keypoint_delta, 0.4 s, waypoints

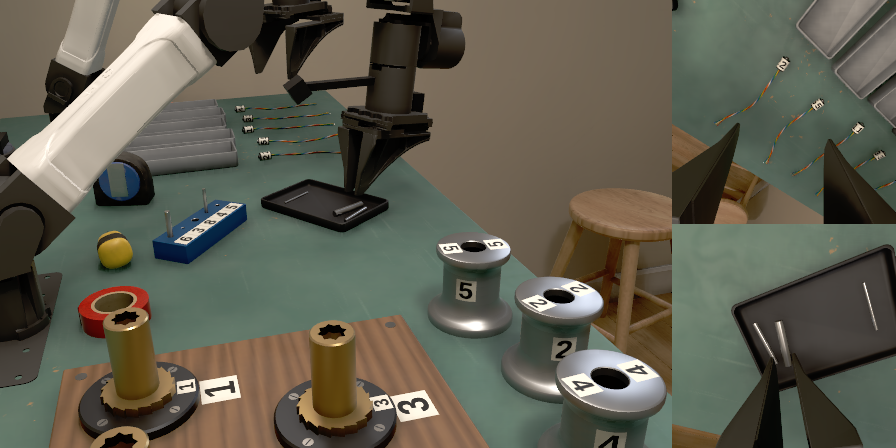R 14 291 782, -12 99 -10, -65 0 76, 16. L -100 195 1038, 2 100 0, -70 1 72, 75. Camera 329, -1 40 92, 100 3 0

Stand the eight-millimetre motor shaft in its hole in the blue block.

R506500504503500502503500502 L500500500500500500500500500
